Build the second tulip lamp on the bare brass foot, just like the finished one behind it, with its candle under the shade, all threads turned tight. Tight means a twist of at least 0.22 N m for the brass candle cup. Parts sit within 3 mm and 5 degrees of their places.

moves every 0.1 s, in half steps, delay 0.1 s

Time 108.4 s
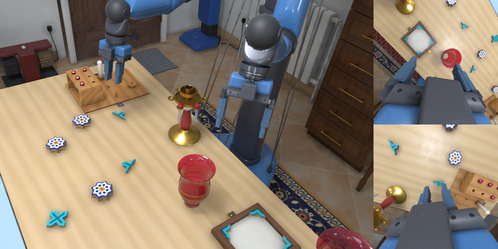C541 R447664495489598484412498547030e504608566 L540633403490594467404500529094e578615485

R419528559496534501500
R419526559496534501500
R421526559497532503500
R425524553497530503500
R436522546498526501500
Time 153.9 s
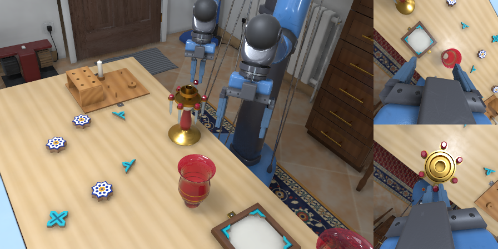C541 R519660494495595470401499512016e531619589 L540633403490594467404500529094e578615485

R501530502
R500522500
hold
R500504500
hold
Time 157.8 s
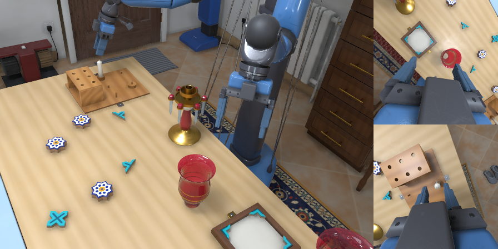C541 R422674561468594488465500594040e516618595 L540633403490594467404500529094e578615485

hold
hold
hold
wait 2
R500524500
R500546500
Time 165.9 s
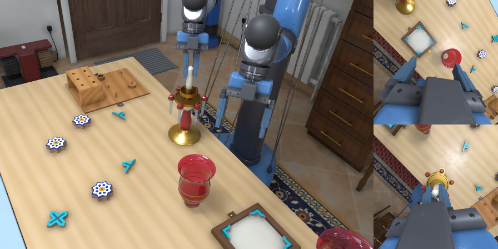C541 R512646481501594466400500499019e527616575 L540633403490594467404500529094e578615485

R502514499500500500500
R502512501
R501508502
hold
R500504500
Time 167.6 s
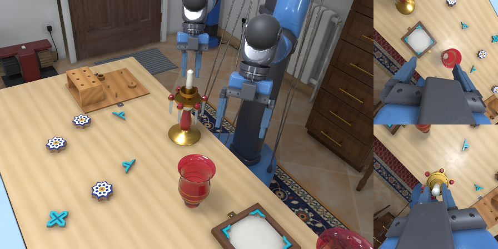C541 R512644481500594466400500499031e527616575 L540633403490594467404500529094e578615485

R500420508498500501500
R500428508
R500444506
R499462504
R500478500
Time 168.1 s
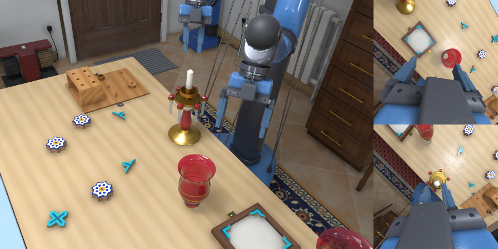C541 R512624483500594465400500499031e526614569 L540633403490594467404500529094e578615485

R500494500
hold
hold
hold
B500504500
B500513500
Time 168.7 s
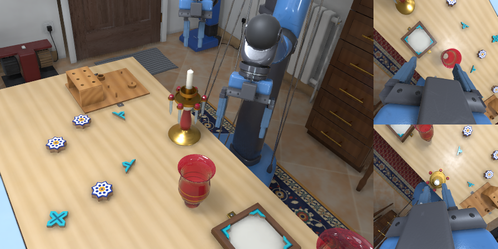C541 R512621483500594465400500499031e525613567 L540633403490594467404500529094e578615485

R501502498 B500525500
B499535500
B499540500
B499539500
B500533500
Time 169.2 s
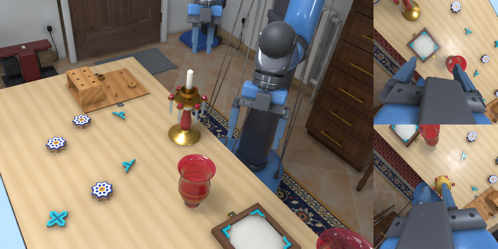C541 R520621471500594465400500499031e533613555 L548633391490594467404500529094e586615473

B500523500
B500510500
hold
hold
hold
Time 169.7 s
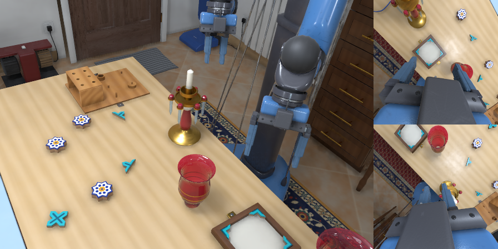C541 R527621462500594466400500499031e539613546 L555633381490594467404500529094e592615465

hold
hold
hold
hold
hold
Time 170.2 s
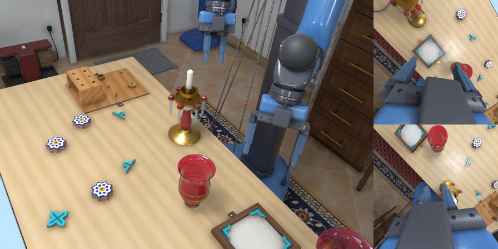C541 R527621462500594465400500499031e539613547 L555633381490594467404500529094e592615465

hold
R501516527498508501539 L493516514493502504500
R503530551494516502500 L486534525484506509500
R505542573492520502500 L481544538476508511500
R506548590492524502500 L476550550473510514500
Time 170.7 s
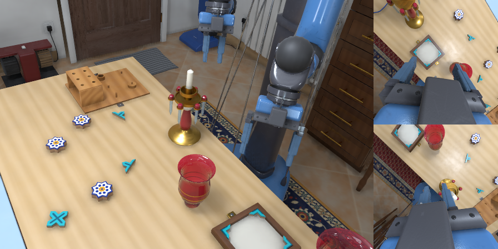C541 R526624468498593464400500505031e541616554 L552636384487591462405499531094e595617471

R503552596490526503500 L473554555471512514500
R501552597490528503500 L473554553471512514500
R503552595490528503500 L472556551471512516500
R504554590492526502500 L472558549469512517500
R503548580492524502500 L474556549469510517500
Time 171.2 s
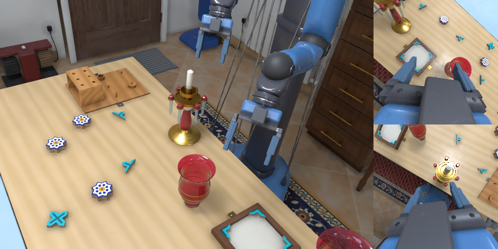C541 R527638494485589457405499530070e548619590 L545651399470575441409496541094e610619496

R502540570492520502500 L474556550471510514500
R501530551496514501500 L476554550473510514500
R501522533498510501500 L476550548473510514500
R500512516498506501500 L478544541476510513500
R502506506 L482536532482508511500
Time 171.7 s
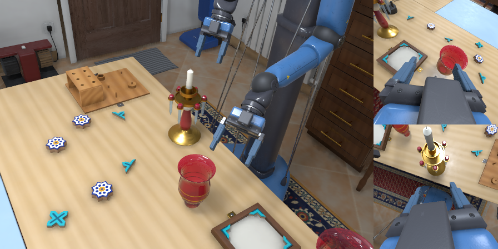C541 R528647511477587456411500546070e549613614 L538665412456552427414497550094e623617506

R500504500 L485532529486506508500
L485530529486506508500
L487530528486506508500
L487528528486506508500
L486526526486506508500
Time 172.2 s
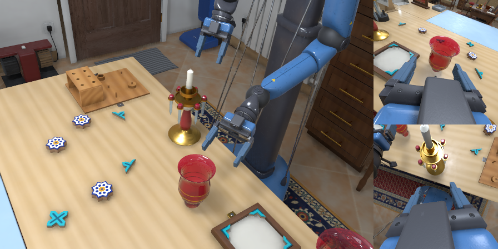C541 R528648512476586456412500547070e549613616 L534674421447536423417499556094e626617503

L487522522487506506500
L492516515491504505500
L496508507
hold
hold
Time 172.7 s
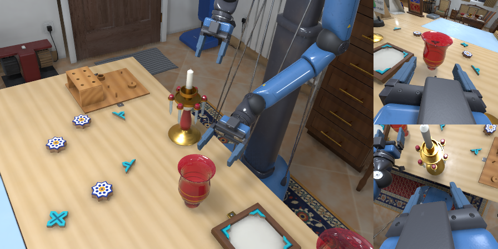C541 R528648512476586456412500547070e549613616 L531678426442526423420500560094e624617499

hold
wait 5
R502502499 L502504499
hold
hold
L488506480
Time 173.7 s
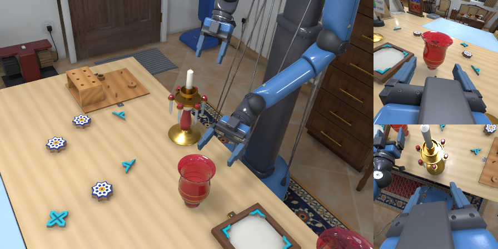C541 R528648512476586456412500547070e549613616 L532678426442526423420500560094e624617499

L477508461
L468508451
L465512447
L466512449500500500500
L469510453
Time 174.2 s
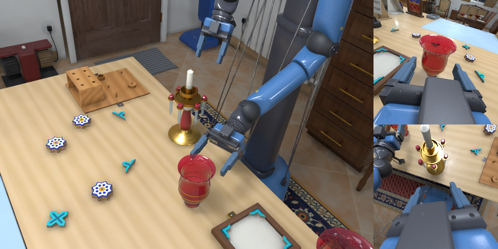C541 R528648512476586456412500547070e549613616 L525680416442526423420500560094e614619496

L473508460
L477506467
L483506476
L487506483
L493506489
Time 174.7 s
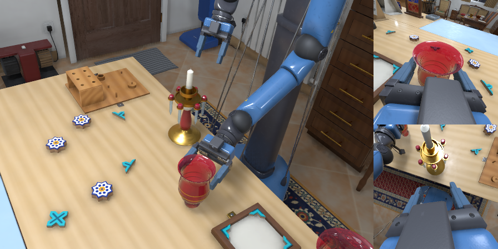C541 R528648511476586456412500547070e549613616 L518681406442526422420500560094e604620489

hold
hold
L502502501500500500495
hold
hold
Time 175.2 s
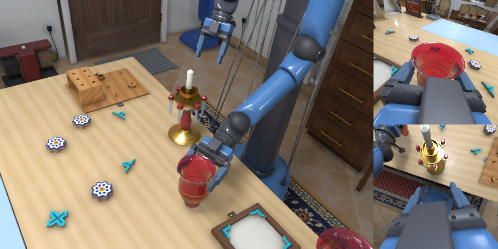C541 R528648512476586456412500547070e549613616 L517681404442526423420500560094e603620488

L499504498
hold
L500504500500500500495
hold
L502504499500500500495
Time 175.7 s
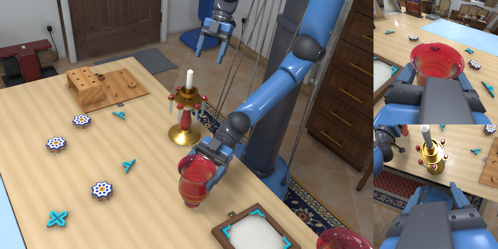C541 R528648511476586456412500547070e549613616 L517681404442526423420500560084e602620488

hold
L502504499500500500495
hold
hold
L500476500
L500446500
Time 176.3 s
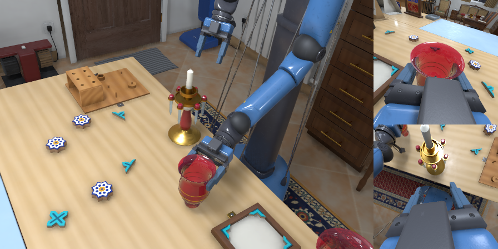C541 R528648512476586456412500547070e549613616 L517681405442526423420500560084e603620488

L500428500
L501424502498502501500
L498428507498504501500
L495444514498508501500
L496460518498512501500
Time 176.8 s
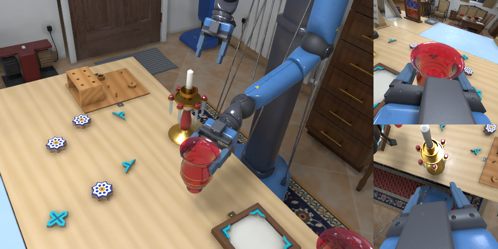C541 R528648512476586456412500547070e549613616 L517663405441526424421500561084e611620495

L496468518500514500500
L497468519500514500500
L495466520498512501500
L495468520498512501500
L496470522500514500500
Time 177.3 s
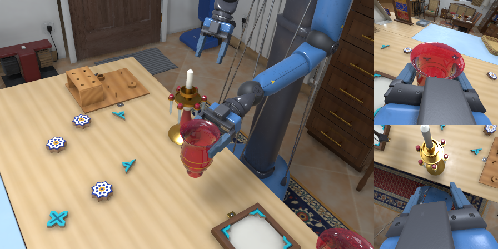C541 R528648511476586456412500547070e549613616 L516652410432526431429500570084e616619499

L496470522500514500500
L496470522500514500500
L496472522500514500500
L497466526498516501500
L495456536498522501500
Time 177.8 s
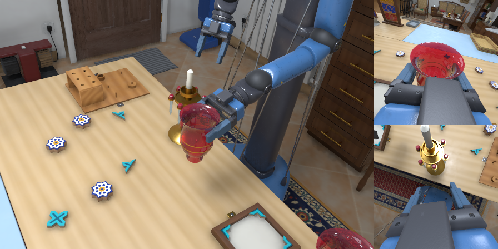C541 R528648511476586456412500547070e549613616 L515643416424526440438500579084e619618503

L492446546500528500500
L491442552501534502500
L491444558501536502500
L491448560498538501500
L491458560498538501500
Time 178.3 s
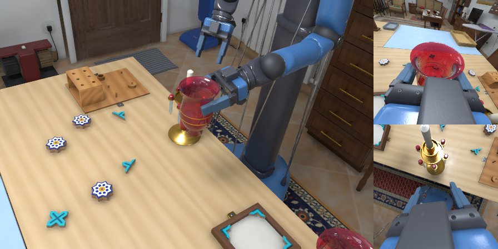C541 R528648511476586456412500547070e549613616 L513629429411526463462500593084e622617507

L493468560501538502504
L494474562500538500500
L494476562500538500500
L495478559500538500500
L495480559500538500500
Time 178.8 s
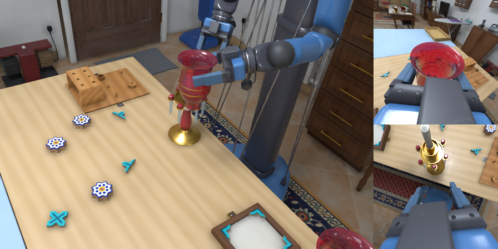C541 R528648511476586456412500547070e549613616 L511619446403525498498500600084e620617507

L496480561500538500500
L498478561502538499500
L500478560501538498500
L500480560499538498500
L500480560500538500500
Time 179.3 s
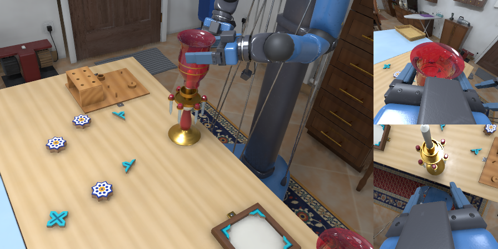C541 R528648511476586456412500547070e549613616 L510612463409525532533500594084e616618502

L499480558502538499500
L499480558501538498500
L500484554499534498500
L502488545500528500500
L501506529502518499500
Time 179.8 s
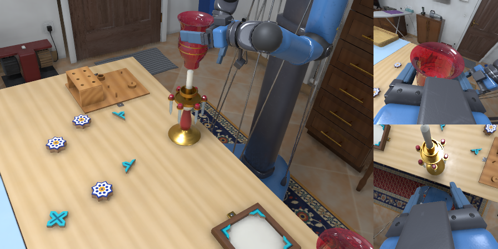C541 R528648511476586456412500547070e549613616 L510606480426526562564501577084e609620494

L501524512502508499500
L501522504500504500500
L500510500
hold
hold
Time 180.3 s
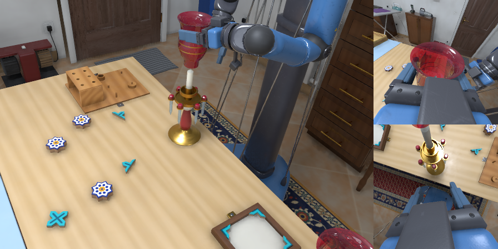C541 R528648511476586456412500547070e549613616 L511608484432525568571500571084e608620493

hold
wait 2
L501516502501500502500
L501532502
L500538500502498501500
L502542499
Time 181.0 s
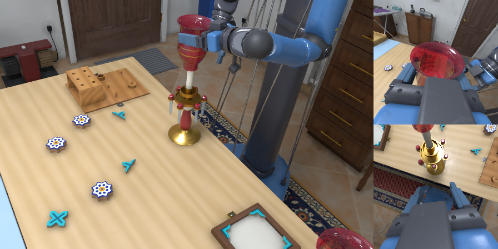C541 R528648511476586456412500547070e549613616 L510612484432525569571501571084e609620494

L502550499500500500500
L500556500
L500552500
L501544502
L500532500
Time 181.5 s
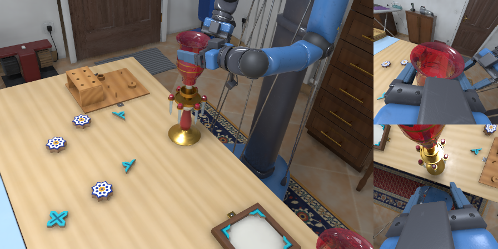C541 R528648511476586456412500547070e549613616 L510625484431524568570500571084e611619495

L502522499
L502512499
hold
hold
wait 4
L500504500
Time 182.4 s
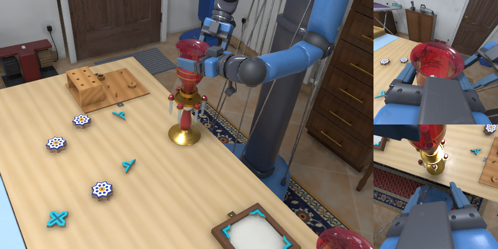C541 R528648511476586456412500547070e549613616 L511630484431524568570500571084e612619496

L500508500
L502512499
L502512499
L500512500
L500512500
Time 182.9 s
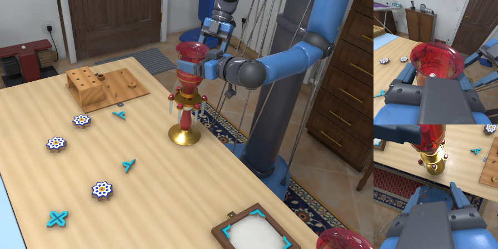C541 R528648511476586456412500547070e549613616 L511632483431524568570500571084e612619496

L501512502
L501512502
hold
hold
L502504499500500500510
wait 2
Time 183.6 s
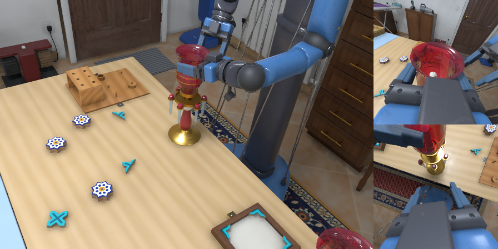C541 R528648512476586456412500547070e549613616 L511635484431524568570501571084e612619496

L500504500
hold
hold
L505502495
L521502478
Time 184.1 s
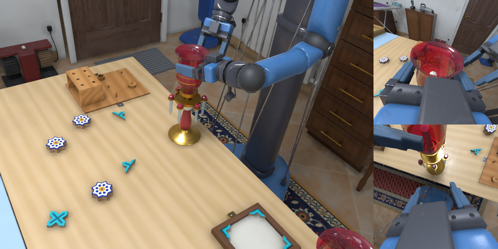C541 R528648511476586456412500547070e549613616 L511635484431524568570501571094e612619496

L538502463
L548502454
L552502449
L554502446
L554502446
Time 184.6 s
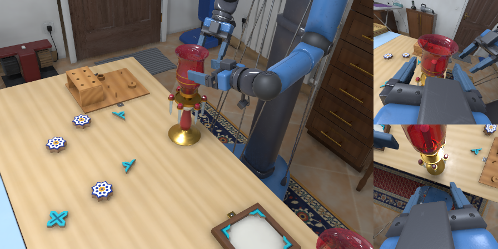C541 R528648512476586456412500547070e549613616 L521635473431524568570501571094e610619497

L552504449
L546504455
L534502466
L523502477
L511502489
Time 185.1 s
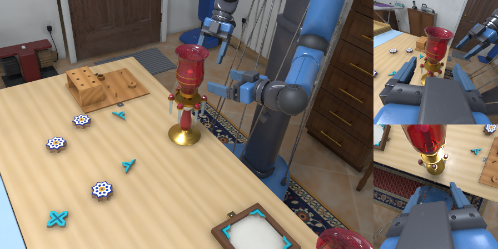C541 R528648511476586456412500547070e549613616 L534635460431524568570501571094e607620494

hold
hold
hold
hold
hold
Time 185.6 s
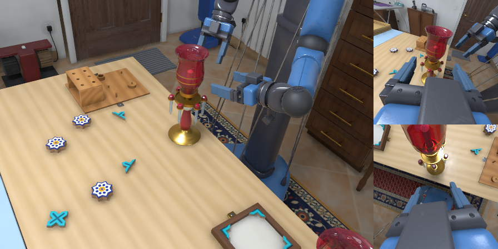C541 R528648512476586456412500547070e549613616 L536635459431524568570501571094e606620493

hold
hold
hold
hold
hold
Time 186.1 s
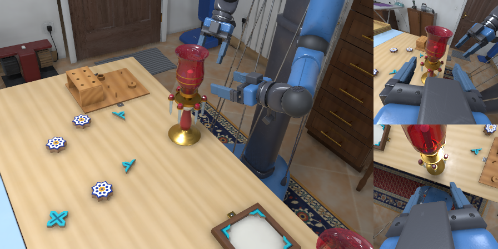C541 R528648511476586456412500547070e549613616 L536635459431524568570501571094e606620493

done
